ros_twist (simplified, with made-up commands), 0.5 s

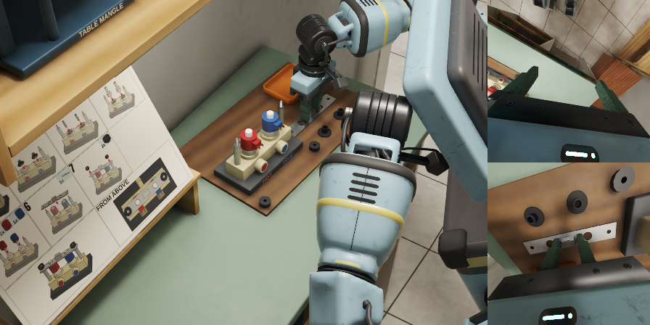R 501 -390 25, 0 1 -100, 40 92 1, 31. L 331 155 301, 0 0 -100, 0 100 0, 110. Base. Camera 320 846 1110, 19 -68 -71, -97 -26 -1

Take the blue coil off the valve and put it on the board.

right_twist: {linear: {x: 0.002, y: 0.003, z: 0.044}, angular: {x: -0.01, y: 0.00, z: 0.14}}
right_gripper: {position: 0.042}
left_twist: {linear: {x: 0.000, y: 0.000, z: 0.000}, angular: {x: 0.00, y: 0.00, z: 0.00}}
left_gripper: {position: 0.110}
cmd_vel: {linear: {x: 0.000, y: 0.000}, angular: {z: 0.000}}
